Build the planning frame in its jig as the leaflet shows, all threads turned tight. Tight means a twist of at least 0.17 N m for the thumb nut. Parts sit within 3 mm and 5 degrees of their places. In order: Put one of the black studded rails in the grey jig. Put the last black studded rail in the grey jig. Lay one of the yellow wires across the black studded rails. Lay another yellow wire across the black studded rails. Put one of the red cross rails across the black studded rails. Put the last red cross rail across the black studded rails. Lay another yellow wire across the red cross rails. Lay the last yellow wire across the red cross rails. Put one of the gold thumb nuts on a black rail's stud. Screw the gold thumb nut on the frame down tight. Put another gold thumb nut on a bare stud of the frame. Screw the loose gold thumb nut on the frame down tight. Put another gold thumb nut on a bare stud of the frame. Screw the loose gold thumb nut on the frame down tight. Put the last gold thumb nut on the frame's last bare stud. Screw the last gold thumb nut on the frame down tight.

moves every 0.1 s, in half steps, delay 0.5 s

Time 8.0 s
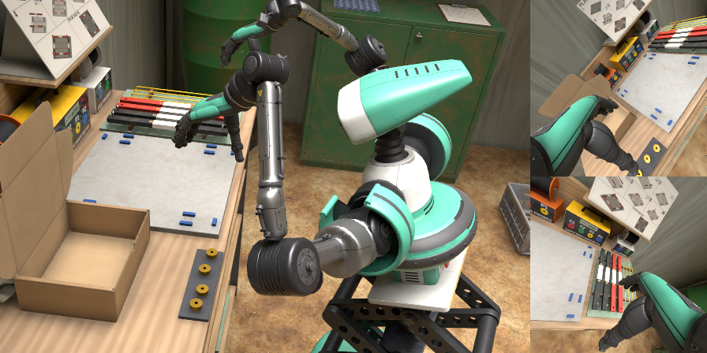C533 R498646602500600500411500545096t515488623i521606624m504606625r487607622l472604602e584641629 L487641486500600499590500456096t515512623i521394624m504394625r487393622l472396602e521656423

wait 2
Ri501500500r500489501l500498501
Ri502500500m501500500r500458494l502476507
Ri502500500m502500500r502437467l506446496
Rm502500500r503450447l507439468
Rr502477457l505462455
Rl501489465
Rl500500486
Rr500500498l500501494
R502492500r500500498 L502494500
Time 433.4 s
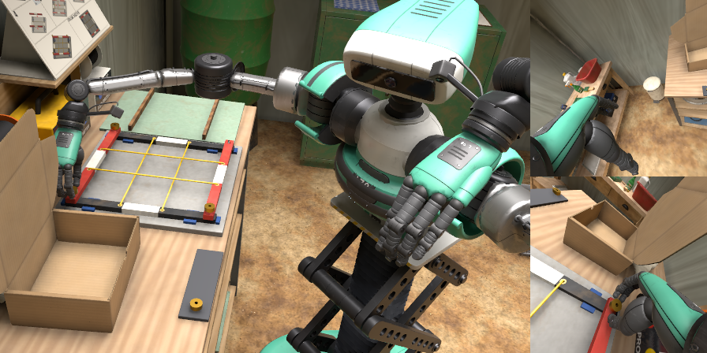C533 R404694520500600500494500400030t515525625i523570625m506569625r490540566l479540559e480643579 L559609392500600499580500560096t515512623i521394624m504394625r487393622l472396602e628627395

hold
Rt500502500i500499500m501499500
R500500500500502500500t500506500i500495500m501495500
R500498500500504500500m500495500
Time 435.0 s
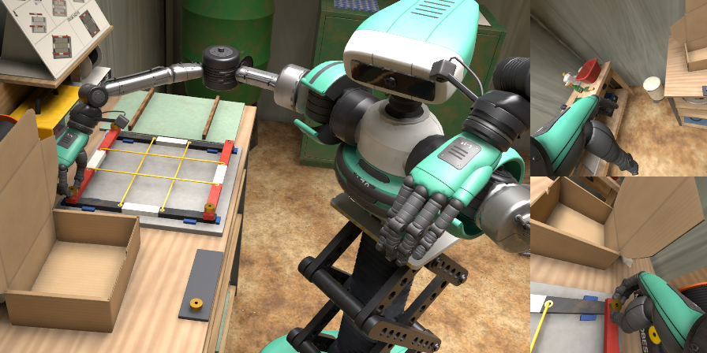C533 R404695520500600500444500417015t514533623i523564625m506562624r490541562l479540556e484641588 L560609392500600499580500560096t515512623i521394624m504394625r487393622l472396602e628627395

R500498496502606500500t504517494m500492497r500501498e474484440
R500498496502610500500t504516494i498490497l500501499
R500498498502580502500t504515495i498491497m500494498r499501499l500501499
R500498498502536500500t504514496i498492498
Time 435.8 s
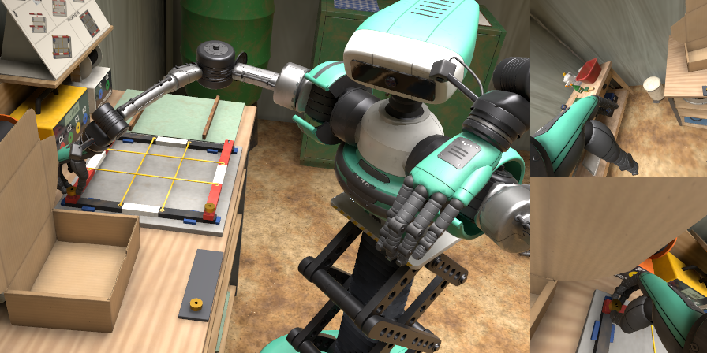C533 R405695520499600499408500539016t514532624i524564625m506562625r490542557l478541551e481636580 L560609392500600499580500560096t515512623i521394624m504394625r487393622l472396602e628627395

R500498500500496500500t499500500i500500499m500501500r500499500
R500498500500494500500t499499500i500501500m500501500
R500498500500492500500t500498500i500502500m500502500
R500498500500482500500t500498500i500502500m500502500
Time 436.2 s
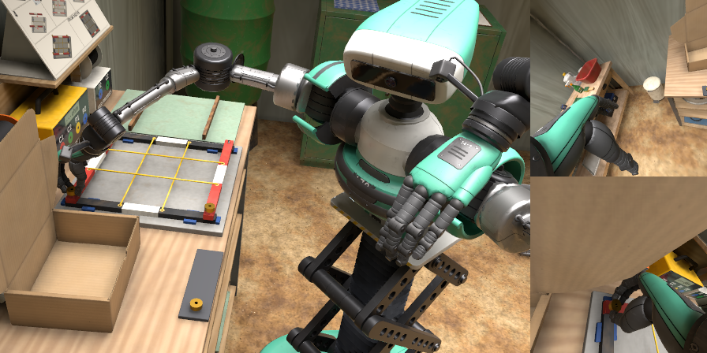C533 R405695520499600499411500546016t515532624i524564625m506562625r490543556l478542551e479636576 L560609392500600499580500560096t515512623i521394624m504394625r487393622l472396602e628627395

R500500500500470500500t500496500i500504500m500504500
R500500502500444500500t501496500i500503500m500505500r500499504l500498504
R502500504500416500500t501496500l500499503e524502560
R502500506500404500500m500502500r500499507l501498506
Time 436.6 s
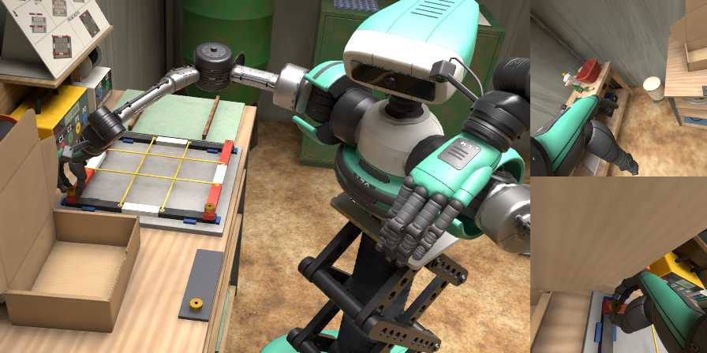C533 R404695520500600499410500544020t514530624i524565625m506564625r490542556l478542551e480636577 L559609392500600499580500560096t515512623i521394624m504394625r487393622l472396602e628627395

R500500504500404500500l500500503
R498500502498410500500r500500504l500500503
R498498502498414500500r500500502l500500502
R500498502498418500500r500500502
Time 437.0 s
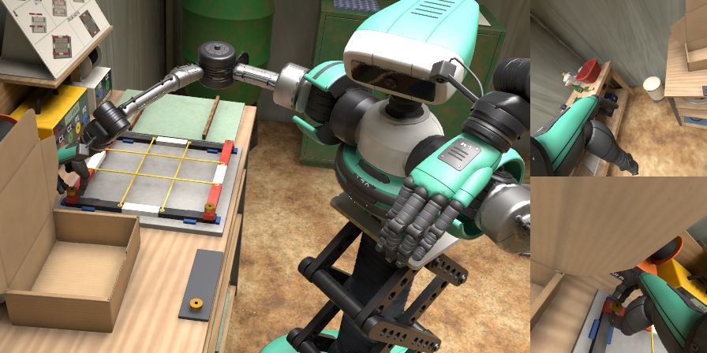C533 R404695519500600500401500512028t514526624i524569625m506569625r490541558l478541553e482637583 L559609392500600499580500560096t515512623i521394624m504394625r487393622l472396602e628627395

R500500502498418500500
R498500500500416500500r500500501l501500501
R498500500500416500500
R500500500500420500500
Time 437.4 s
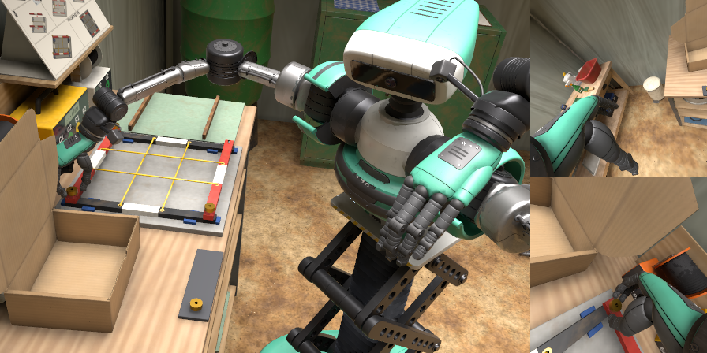C533 R405695520500600500416500446030t515524624i524569625m506570625r490540564l478540557e486639592 L560609392500600499580500560096t515512623i521394624m504394625r487393622l472396602e628627395

R498500500500424500500l500499501
R500498500500442500500
R502500500500472500500
hold
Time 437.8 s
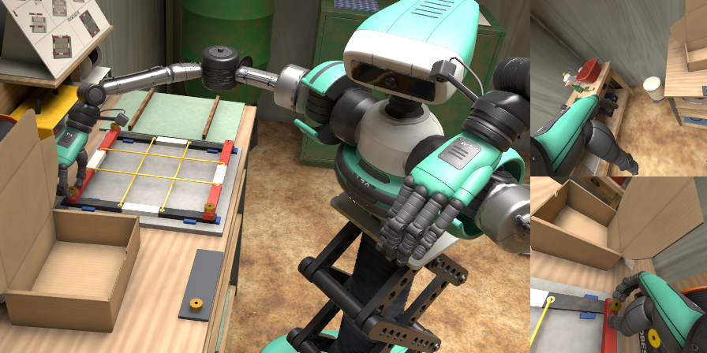C533 R404694520500600500463500407030t515524624i524569625m506570625r490540566l479540559e484641587 L560609392500600499580500560096t515512623i521394624m504394625r487393622l472396602e628627395

hold
R500498500500500500500
hold
R500500500
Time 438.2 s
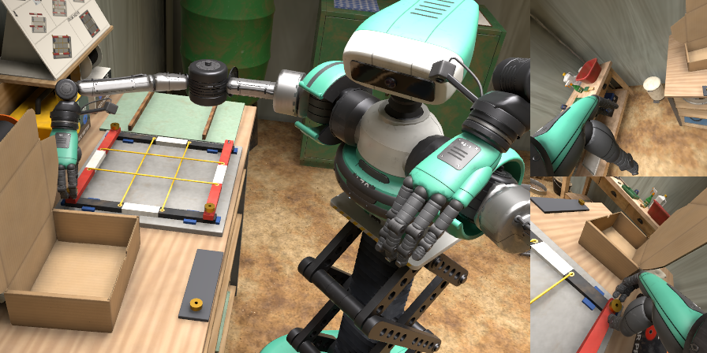C533 R404694520500600499510499400030t515524624i524569625m506570625r490540566l479539560e478644570 L559609392500600499580500560096t515512623i521394624m504394625r487393622l472396602e628627395

Rt500504500i500495500m500496500
R500500500500502500500
R500500500500508500500t500504500i500495500m500496500
R500500500500514500500t500504500i500496500m500496500
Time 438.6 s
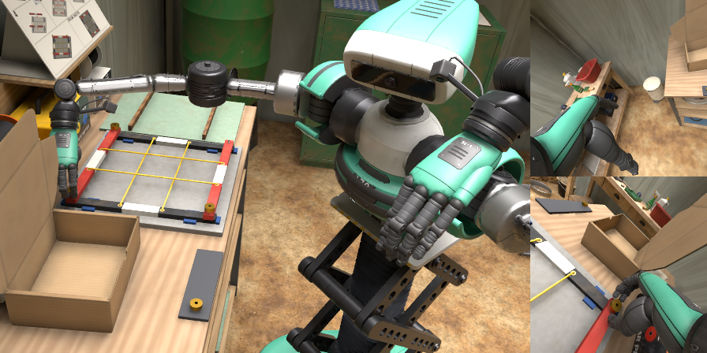C533 R404694520500600499511499401030t515524624i524569625m506570625r490540566l479539560e477644568 L560609392500600499580500560096t515512623i521394624m504394625r487393622l472396602e628627395

R500500502502534500500t500499500i500499500m501500500
R500500502502562500500t501509497i499495498m500496498r500500499l500500499
R502498502500582502500t502519494i498491497m500492497r500500497l501500497
R502498502498586502500t503527490i498486495m499487495e532482576
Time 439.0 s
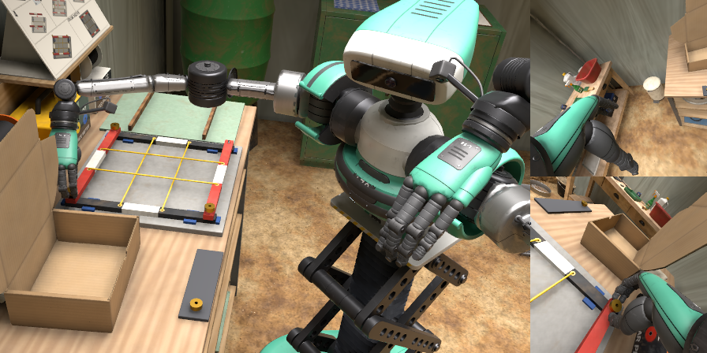C533 R404694520500600499510499400023t515528624i524565625m506566625r490540566l479539560e477644568 L559609392500600499580500560096t515512623i521394624m504394625r487393622l472396602e628627395

R502498500498584502500t504529487i498484494m499485493r500500497l501501497
R502498500498582500500r500500497l501501497
R502498498498582500500t503525489i497486494
R500498498500582500500t504523490i496486495m500487494r500500497l500500498
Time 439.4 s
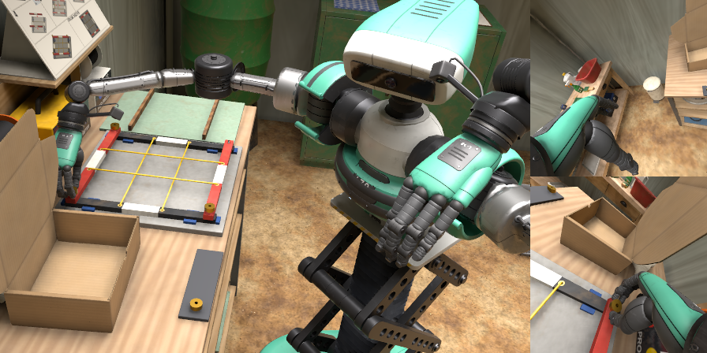C533 R404695520500600501476501403018t515531623i524563625m506565625r490540565l478539559e480644579 L559609392500600499580500560096t515512623i521394624m504394625r487393622l472396602e628627395

R500496498500588500500t504521492i497488496m500488495l500500498
R500496498500600500500t504519493m500489496r500501497l500500498e481484463
R500498498500606500500t504517494i498489496m500490496l500501498
R500496498502610500500t504516494i497490496m500491496r500501498
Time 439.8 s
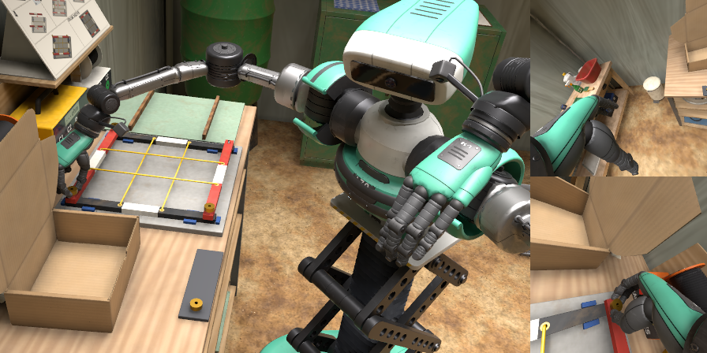C533 R405695520500600500424500435014t514534623i525562625m506564624r490540561l479540555e486641592 L559609392500600499580500560096t515512623i521394624m504394625r487393622l472396602e628627395

R500498498502588500500t504515495i498491497l500501499
R500498498502544500500m500492497r499501499l500501499
Rt503518494i498489497m500491497
Rt503516495i498491497m500492497r500501499
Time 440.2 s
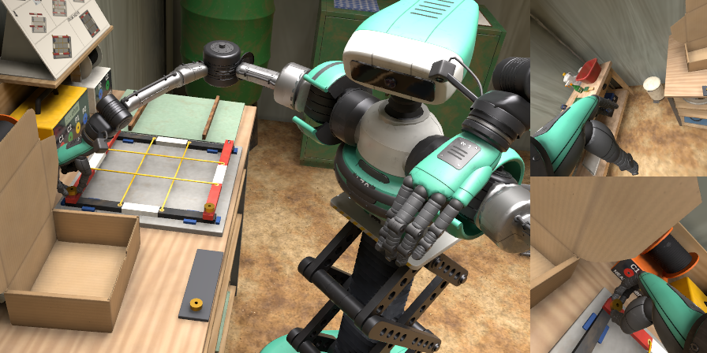C533 R405695520500600499400500499015t514533623i524562625m506564625r490541558l479540553e484639589 L559609392500600499580500560096t515512623i521394624m504394625r487393622l472396602e628627395

Rt503512496i498493497m500494497r500501499
hold
R502498502i498493498m500494498
Rt503514495i498491497m500492497r500501500
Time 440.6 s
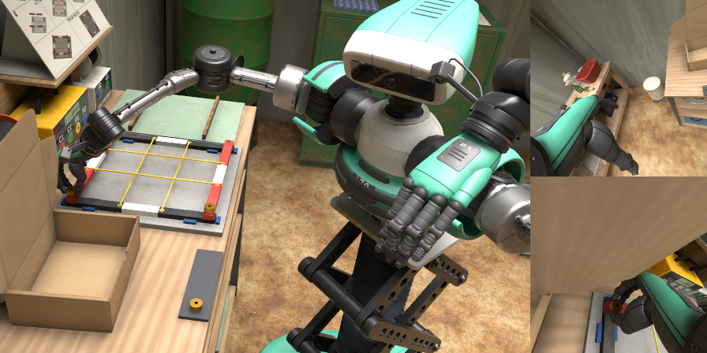C533 R404695519499600500411500546015t514532623i524562625m506564624r490542557l478541551e479638577 L559609392500600499580500560096t515512623i521394624m504394625r487393622l472396602e628627395

Rt503517495i498490497m500491497
hold
Rt502516495
hold
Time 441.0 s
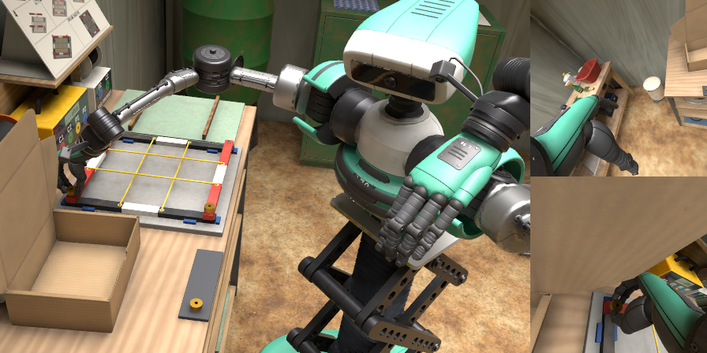C533 R404695519500600500411500546016t515532623i524562624m506564624r490542556l478542551e479638576 L559609392500600499580500560096t515512623i521394624m504394625r487393622l472396602e628627395

Rt502511497i498493498m500494498
R502498502500498500500t501504499i499497499m500498499
R502498502500496500500t500499500i500501500m500501500
R502498502500494500500t500499500i500501500m500501500
R500498502500490500500t500498500i500502500m500502500
R500498500500480500500t500498500i500502500m500502500
R500498500500464500500t500497500i500503500m500503500
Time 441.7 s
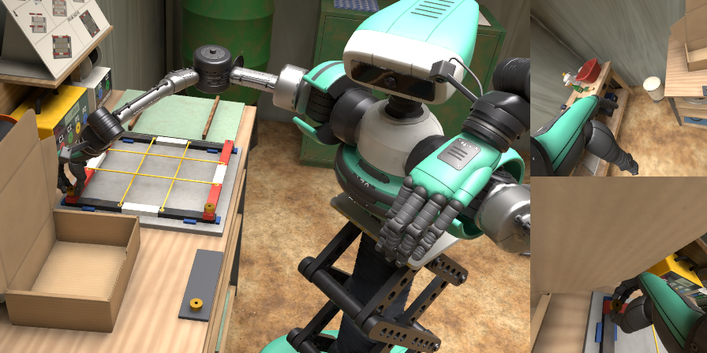C533 R404695520500600500411500546016t515532624i524563625m506564625r490543556l478542551e479638576 L559609392500600499580500560096t515512623i521394624m504394625r487393622l472396602e628627395

R500500502498436500500t500497500r500499501l500500501e522500555
R502500504498410500500t500496500r500498503l500500503
R502498504500402500500i500501500m501501500l500499503
R500498502500406500500r500499506l501498505
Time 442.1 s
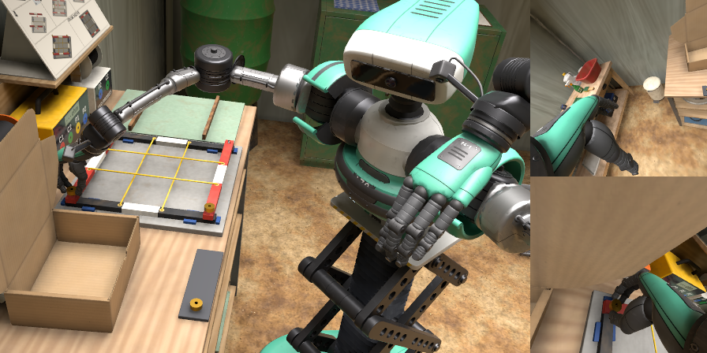C533 R404695520500600500408500540021t515530624i524566625m505566625r490543556l478542551e480638578 L559609392500600499580500560096t515512623i521394624m504394625r487393622l472396602e628627395

R498498500498410500500r500499505l500499503
R498500502498414500500t500499501r500500504l500500503
R498498502498414500500i499501500r500500502l500500502
R498498500498414500500r500500502
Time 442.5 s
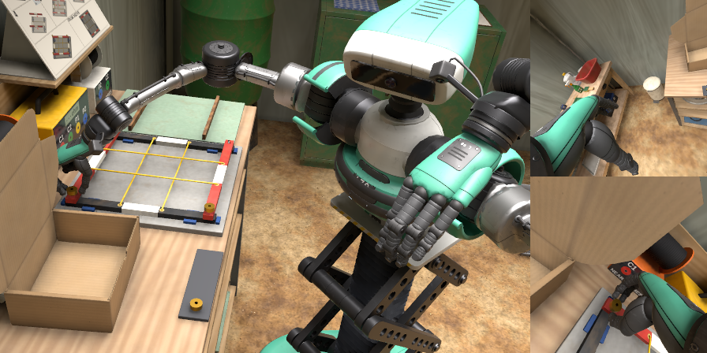C533 R405695520500600500401500488027t515526624i524568625m506569625r490542558l478541553e484638587 L559609392500600499580500560096t515512623i521394624m504394625r487393622l472396602e628627395

R500500500498412500500e479506453
R500500500498416500500r500500502l501500501
R498498498500420500500
R500500498500428500500l500499501
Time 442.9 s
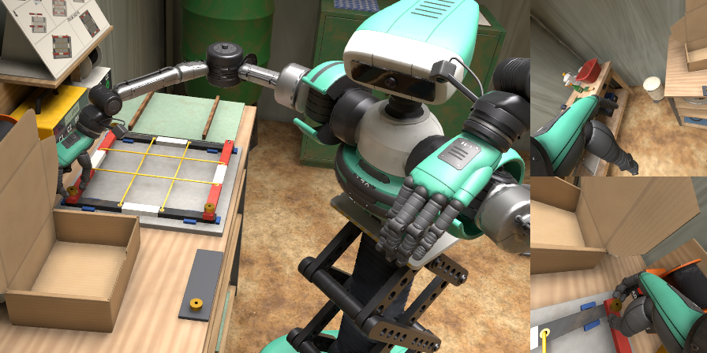C533 R405695520500600501429500430029t515525624i524569625m506569625r490541564l478540557e486641592 L560609392500600499580500560096t515512623i521394624m504394625r487393622l472396602e628627395

R500500500500456500500l500499501
hold
R500498502
R502498502500500500500
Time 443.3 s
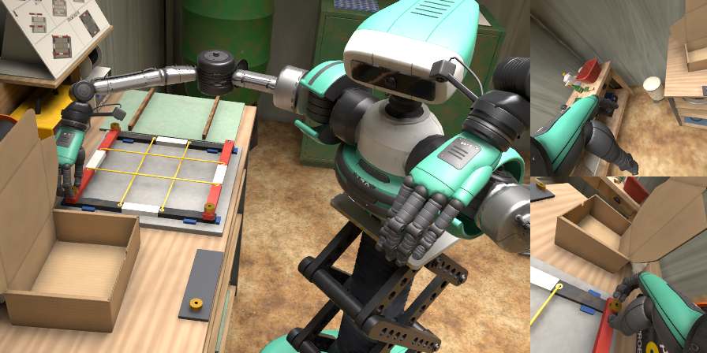C533 R404694521500600499484499401030t515524625i523570625m506569625r490541566l479540559e481642582 L559609392500600499580500560096t515512623i521394624m504394625r487393622l472396602e628627395

Rt500504500i500498500m500498500
R500500500500502500500t500506500i500496500m500495500
R498500500500504500500t500506500i500496500
R500500500500510500500t500504500i500495500m500495500
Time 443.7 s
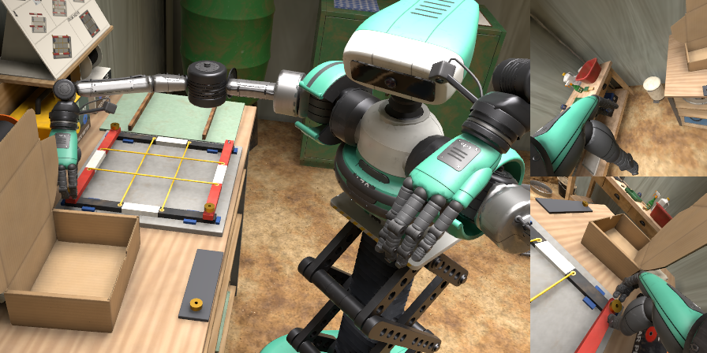C533 R404695520500600499511499401030t515524625i523570625m506569625r490541566l479539560e477644568 L559609392500600499580500560096t515512623i521394624m504394625r487393622l472396602e628627395

R500500502500522500500t500501499i500498500m500499500
R500500502502548500500t501511497i500496499m500496498r500500498l500500499
R500500502502574502500t502519494i499494498m499493497r500500497l501500497e533484594
R502498500500584502500t503519493i499492497m499491496
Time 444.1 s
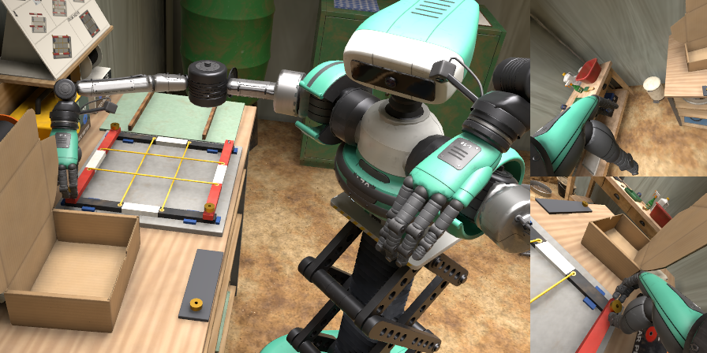C533 R404695520500600499510499401023t515529625i523567625m506566625r490541566l479539560e477644569 L559609392500600499580500560096t515512623i521394624m504394625r487393622l472396602e628627396

R504498500498584500500t503519493i498490497m499491496r500500497l501501497
R502498498498584500500t503521492i498488496m500489495r500500497l501500497
R502498498498584500500t503523491i498487496m500488495l500500498
R502498498500582500500r500500497l500500498
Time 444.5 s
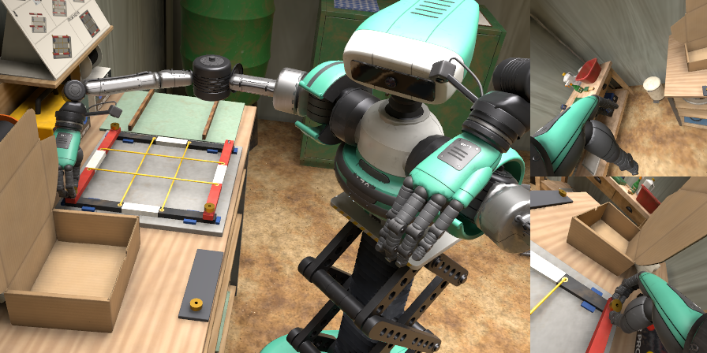C533 R404695520500600501484501401018t515531624i524564625m507564625r490541565l479539559e479644577 L559609392500600499580500560096t515512623i521394624m504394625r487393622l472396602e628627395

R502496498500584500500l500500498e495486492
R502496498500594500500t504522492m500489496r500500497l500501498
R500498496502602500500t504520492i498488496m500490496l500501498
R500498498502608500500t504519493i498489496r499501498
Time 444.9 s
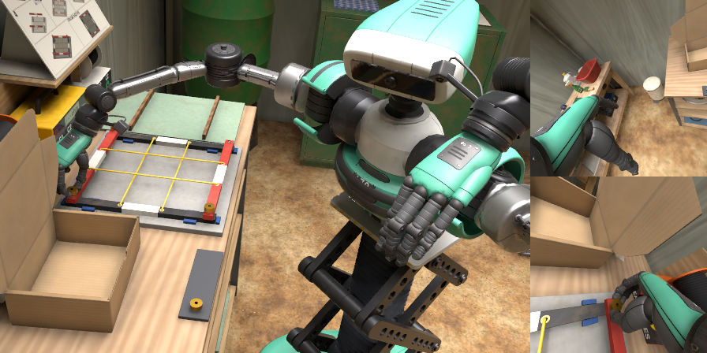C533 R404695520500600500429500430016t515533623i523565625m506563624r490540561l479539555e485641591 L559609392500600499580500560096t515512623i521394624m504394625r487393622l472396602e628627396

R500496498502604502500m499491496l500501499e468484418
R500496498502568500500t503518494i499490497l500501499
R500496500502526500500r500501499
Rl500501499
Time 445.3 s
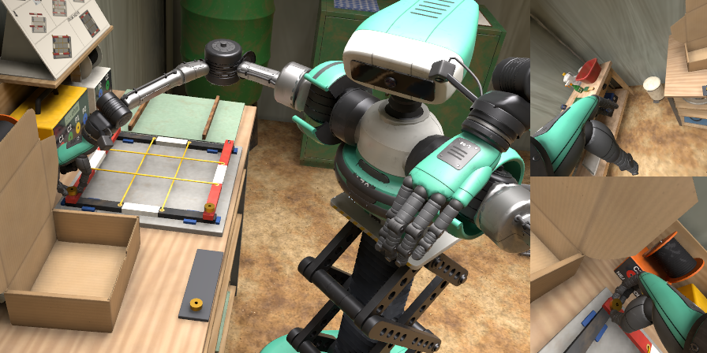C533 R405695520500600499401500488016t514533624i523565625m506564625r491540558l479540553e485638590 L559609392500600499580500560096t515512623i521394624m504394625r487393622l472396602e628627395

Rt503519493r500501499
hold
hold
R500498500502498500500t501510497i499495498m500496498
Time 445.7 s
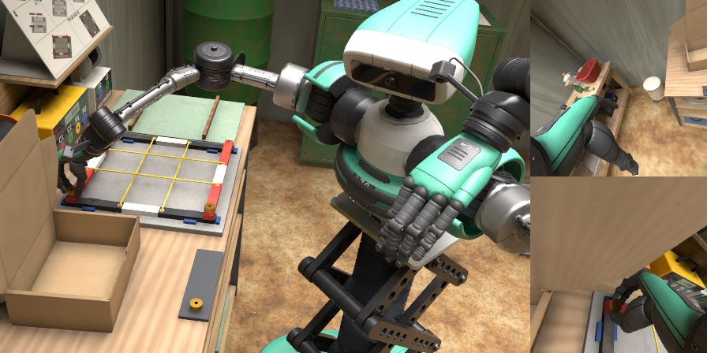C533 R405695519499600499411500546016t515533624i523564625m506563624r490541557l478541551e480636577 L559609392500600499580500560096t515512623i521394624m504394625r487393622l472396602e628627396

R500498500500496500500t500499500i500499500m500499500
R500498502500494500500i500501500m500501500
R500498502500490500500t500499500i500502500m500502500
R500498500500480500500t500499500i500502500m500503500
R500498500500464500500t500498500i500503500m500503500
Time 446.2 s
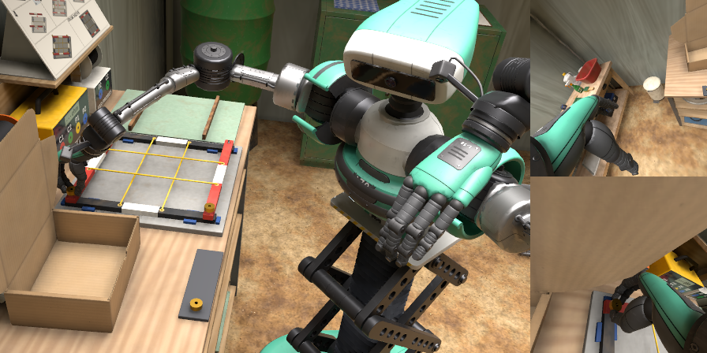C533 R405695520499600499411500546016t515533624i524564625m506563624r490542556l478542551e480636576 L559609392500600499580500560096t515512623i521394624m504394625r487393622l472396602e628627396

R500498502500434500500t500497500
R502500502500410500500t500496500i500501500r500499502l500499501
R502500504498404500500t500496500m500502500
R500500504498406500500r500499506l501498505
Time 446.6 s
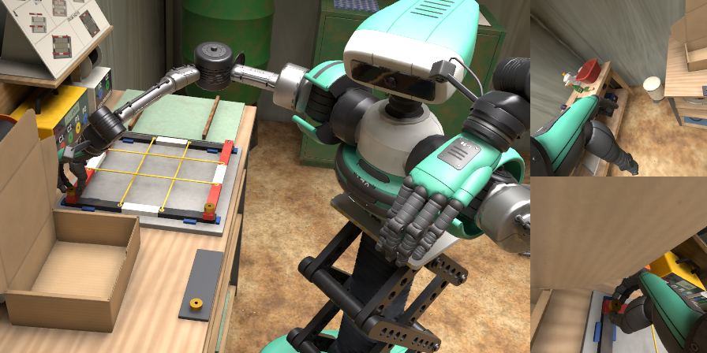C533 R405695520500600500409500542020t515530624i524566625m506564625r490542556l478542551e480636578 L559609392500600499580500560096t515512623i521394624m504394625r487393622l472396602e628627395

R498498502498410500500l501499503
R498498500498414500500i500501500l501499506
R500500502500418500500r500500502e493500488
R500500502500418500500r500500502l500499504
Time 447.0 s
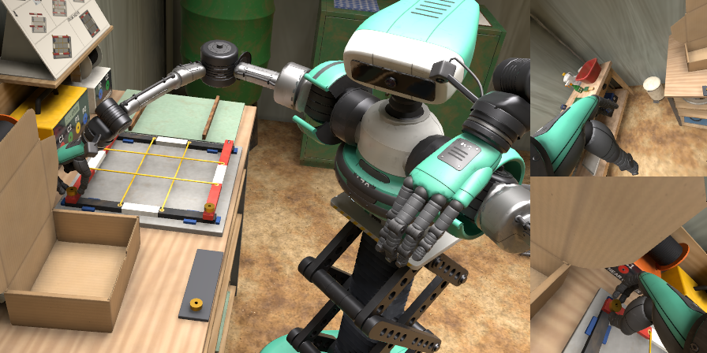C533 R405695520500600500400500497025t515528624i524569625m506567625r490542556l478542551e484638587 L559609392500600499580500560096t515512623i521394624m504394625r487393622l472396602e628627395

R498496500498416500500r500500502l500500502
R498500500498418500500r500500502l500500501
R498500498500422500500t500499500r500500502
R500500498500426500500
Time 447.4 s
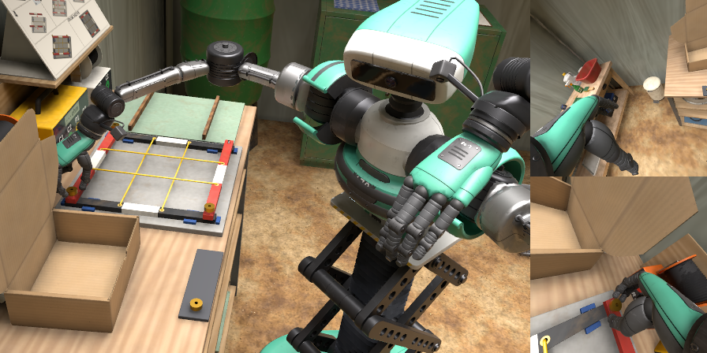C533 R405695520500600500424500435029t515525624i524569625m506569625r490541562l479540555e486640592 L560609392500600499580500560096t515512623i521394624m504394625r487393622l472396602e628627396

R502500500500448500500
R502500500500478500500
hold
hold
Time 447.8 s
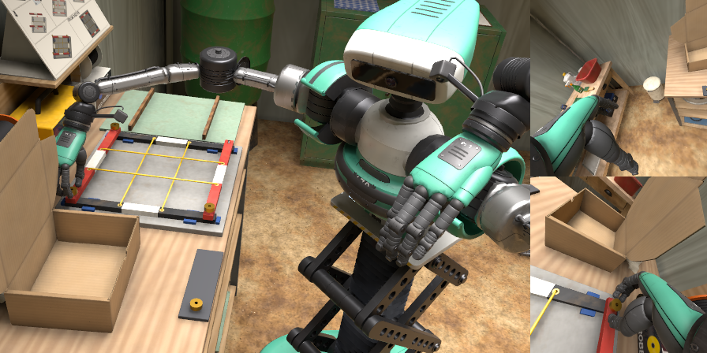C533 R404694521500600500474499403029t515525624i524570625m506569625r490541565l478539559e482642583 L560609392500600499580500560096t515512623i521394624m504394625r487393622l472396602e629627396

R500500502500502500500
R500500500500504500500t500504500i500496500m501496500
R498500500500510500500
R498498502502522500500i500496500
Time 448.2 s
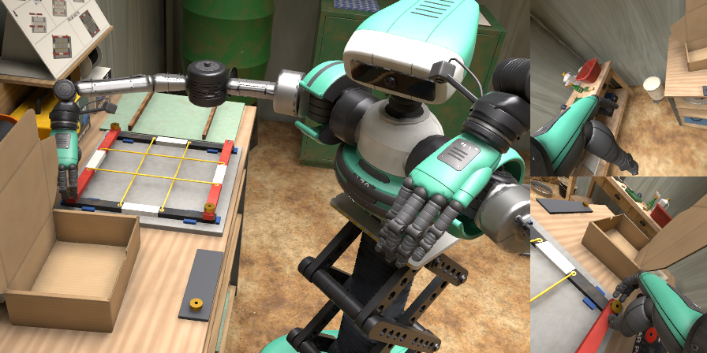C533 R404695520500600499512499401030t515524624i524570625m506569625r490541566l478539559e477644568 L559609392500600499580500560096t515512623i521394624m504394625r487393622l472396602e628627395

R500500502502548500500t500503500i500496500m500496500
R502500502500574502500t500503500i500496500m500501500
R504498502500586502500t500503500
R502498502498586500500i499499499m499498499
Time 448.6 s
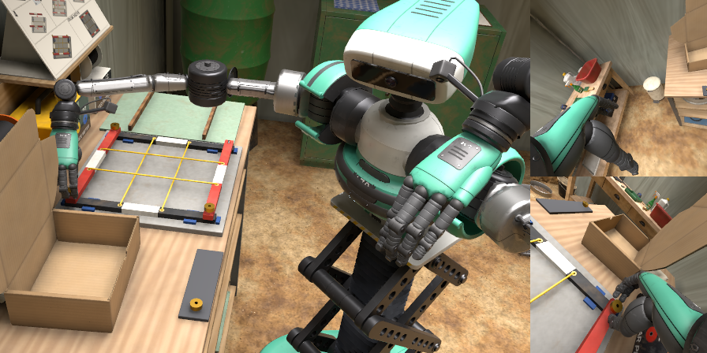C533 R405695520500600499511499401029t515525624i524569625m506568625r490541566l478539559e477644569 L559609392500600499580500560096t515512623i521394624m504394625r487393622l472396602e628627396

R500498500498584500500t502515495i498493497m499490497r500500498l501500498
R500500500498582500500t503527489i497486495m499484494r500500497
R502500500500582500500t504531486i498483494m499483493l501500497
R500500500500586500500m499483493r500500497
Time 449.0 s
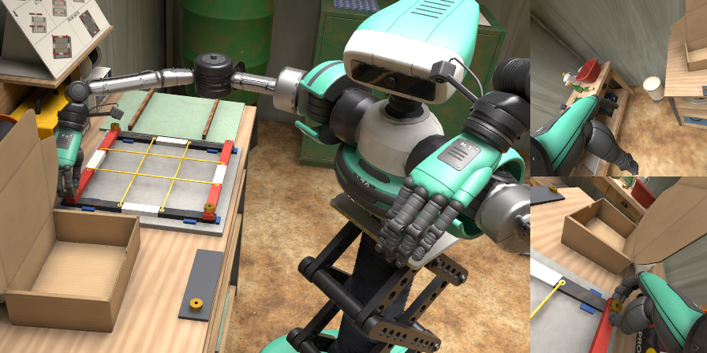C533 R404695520500600501477500403020t515529624i524564625m507566625r490541566l478539559e481643582 L559609392500600499580500560096t515512623i521394624m504394625r487393622l472396602e628627396

R500500500500594500500t503528488r500500497l500500498e486486475
R500498500502602500500t503526488i497486495m500484493l500500498
R500498500502610500500t502523490i497488496m500485494r500500497l500501498
R500498500502604500500t502520492i497489497m500486495l501501498
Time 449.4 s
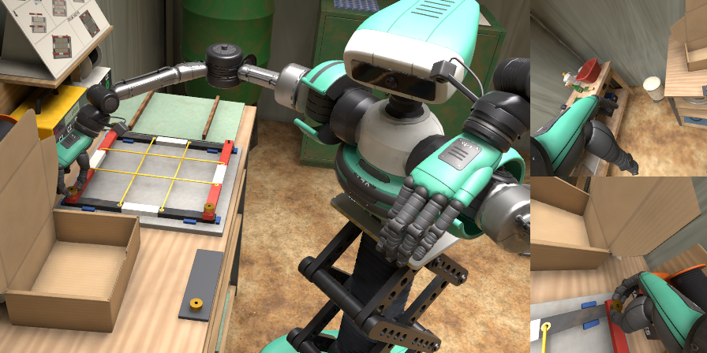C533 R405695520500600500424500435016t515533623i523563624m506565625r490541564l479539558e486641592 L560609392500600499580500560096t515512623i521394624m504394625r487393622l472396602e629627396

R502498502500566502500t501513496i498492498m500490497r500501497l500501498
R502498502500524500500t500510497i499494498m500492497r500501497l500501498
Rt500511497i499493498m500491497
Rt500512496r499501498l500501498
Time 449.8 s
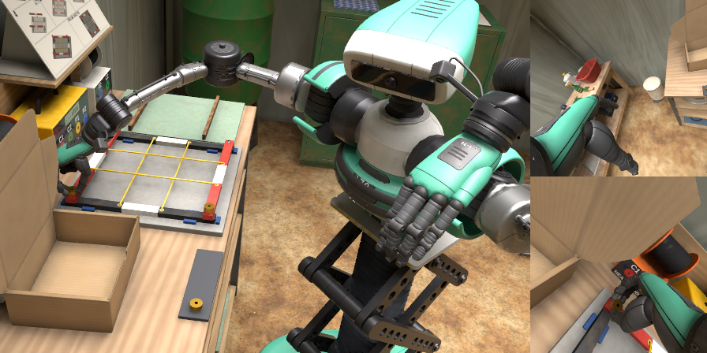C533 R405695520500600499400500498014t515534623i525562624m505565625r490540561l479539555e484639587 L559609392500600499580500560096t515512623i521394624m504394625r487393622l472396602e628627395

R502498502500500500500t500514495m500491496
hold
hold
hold
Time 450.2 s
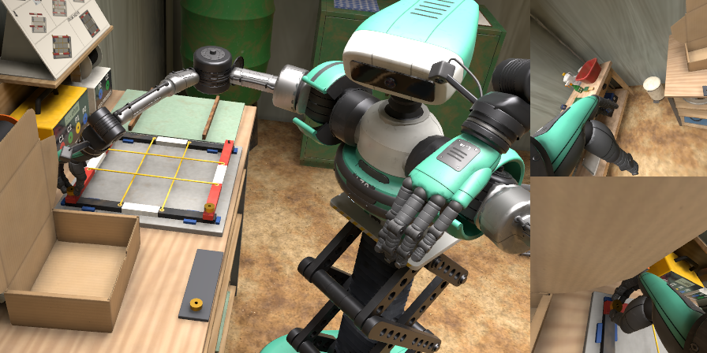C533 R404695519499600499411500546016t515533624i524562625m506564625r490541558l479541553e479638577 L559609392500600499580500560096t515512623i521394624m504394625r487393622l472396602e628627395

R502498502500496500500t500512496i499494498m500492497r500501500
Rt500505499i499498499m500497499
R502500502500492498500t500499500i500501500m500501500r500499500
R502500502500488498500i500501500m500501500r500499500
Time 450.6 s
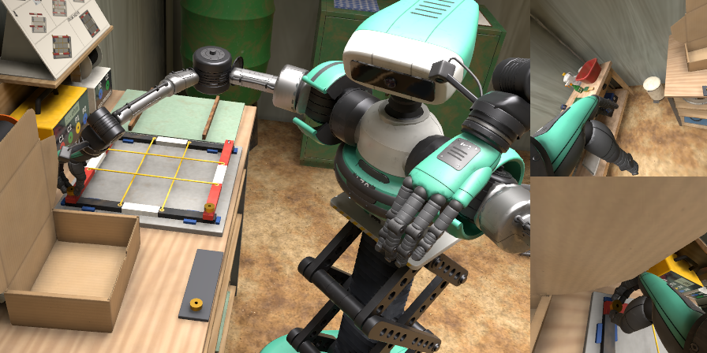C533 R404695519499600499412500547016t515532623i524562625m506564625r490542556l478542551e479638576 L559609392500600499580500560096t515512623i521394624m504394625r487393622l472396602e628627395

R502498502500478500500t500498500i500502500m500502500
R502500500500464500500t499498500i500502500m500502500
R502500500500440500500t499497500i500503500m500504500
R502500502498418500500i500503500m500502500
R500498502498408498500t500498500
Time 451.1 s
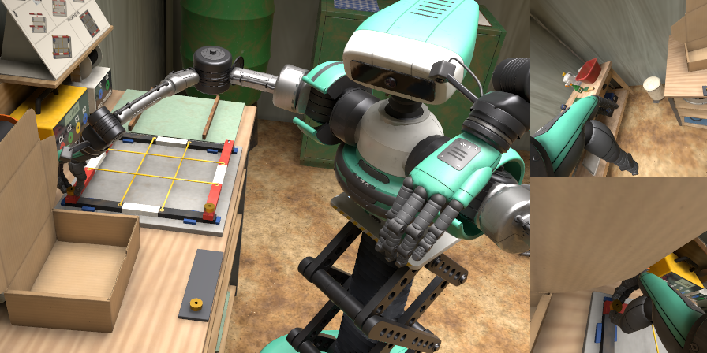C533 R404695520499600500410500544018t516531624i524563625m506565625r490542556l478542551e480638577 L559609392500600499580500560096t515512623i521394624m504394625r487393622l472396602e628627395

R500498502500408500500t500498500r500499502l500499503
R500498500498412500500t500498500i500501500r500499506
R500498500498414500500t500498501r500499505l501498506e505500510
R500498502498414500500t500498501l500499503
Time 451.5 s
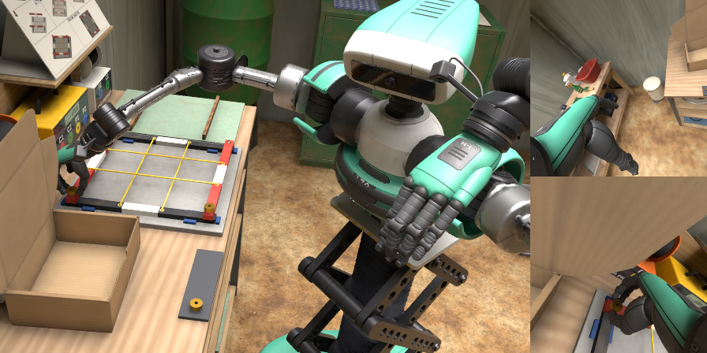C533 R405695520500600500402500518023t515529624i524566625m506568625r490541556l478542551e482639583 L559609392500600499580500560096t515512623i521394624m504394625r487393622l472396602e628627395

R498498502498416500500r500501504
R498498500498414500500l500500502
R498498500498410500500
R500498500498432500500r500500502
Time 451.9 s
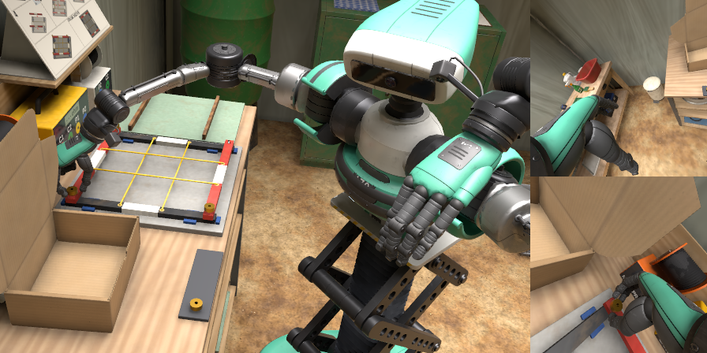C533 R405695520500600501412501453027t515526624i524569625m506569625r490541558l478541553e486641592 L560609392500600499580500560096t515512623i521394624m504394625r487393622l472396602e628627395

R500500498498468500500l501500502
Rr500499501
hold
Rt500502500
